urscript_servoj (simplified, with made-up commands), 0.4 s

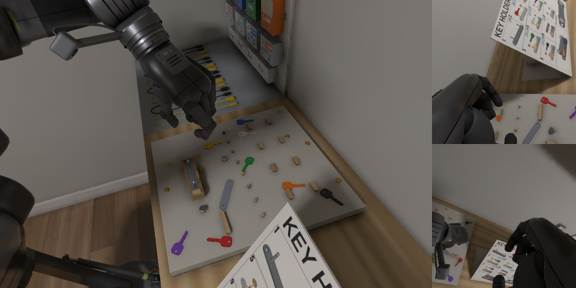R joints 134 7 -68 91 -82 113 -93, 300 47 562, 0 0 -100, 100 0 0, 24, tips 16 17 108, 17 69 108, 6 44 74, -10 40 66, -21 39 60. L joints 78 52 -69 127 70 -74 36, 397 116 248, 0 0 -100, -78 63 0, 28, tips 16 -14 111, 17 -71 108, 6 -44 74, -10 -40 66, -21 -39 60. Torso joints 377. Base. Camera 472 -204 533, -8 71 -70, 99 -1 -12
right: servoj([2.3421, 0.1252, -1.1811, 1.5951, -1.4261, 1.9721, -1.6189])
right: rq_move(190)
right: set_thumb([0.016, 0.017, 0.108])
right: set_index([0.017, 0.069, 0.108])
right: set_middle([0.006, 0.044, 0.074])
right: set_ring([-0.010, 0.040, 0.066])
right: set_little([-0.021, 0.039, 0.060])
left: servoj([1.3692, 0.8989, -1.2020, 2.2153, 1.2240, -1.2861, 0.6237])
left: rq_move(180)
left: set_thumb([0.016, -0.014, 0.111])
left: set_index([0.017, -0.071, 0.108])
left: set_middle([0.006, -0.044, 0.074])
left: set_ring([-0.010, -0.040, 0.066])
left: set_little([-0.021, -0.039, 0.060])
set_torso([0.377])
set_base([0.000, 0.000, 0.0000])

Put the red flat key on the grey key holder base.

right: servoj([2.3436, 0.1230, -1.1809, 1.5909, -1.4261, 1.9730, -1.6208])
right: rq_move(228)
right: set_thumb([0.018, 0.029, 0.105])
right: set_index([0.019, 0.057, 0.104])
right: set_middle([0.006, 0.044, 0.072])
right: set_ring([-0.010, 0.041, 0.064])
right: set_little([-0.021, 0.040, 0.058])
left: servoj([1.2217, 0.7930, -1.3215, 2.1207, 0.9980, -1.1446, 0.6136])
left: rq_move(218)
left: set_thumb([0.016, -0.027, 0.105])
left: set_index([0.018, -0.060, 0.105])
left: set_middle([0.006, -0.044, 0.072])
left: set_ring([-0.010, -0.040, 0.064])
left: set_little([-0.021, -0.039, 0.058])
